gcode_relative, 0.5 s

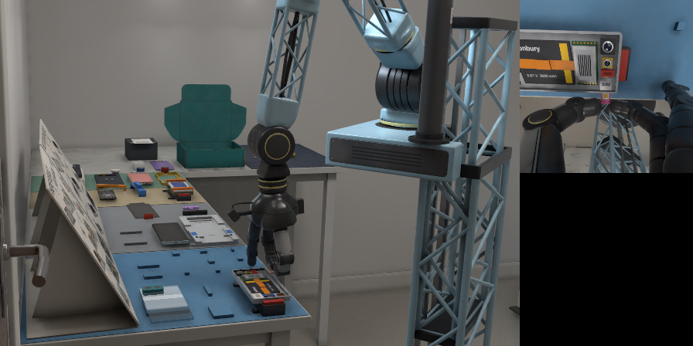R 171 447 832, -6 -6 -100, 74 -68 -1, 9, tips 0 -19 158, 30 95 176, 0 14 161, -30 94 176. Base. Camera -504 1652 1336, 50 -84 -21, -85 -52 3

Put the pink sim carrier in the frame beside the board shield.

G91 G1 X1.3 Y2.5 Z-0.1 A0.0 B0.0 C0.0 S0.0
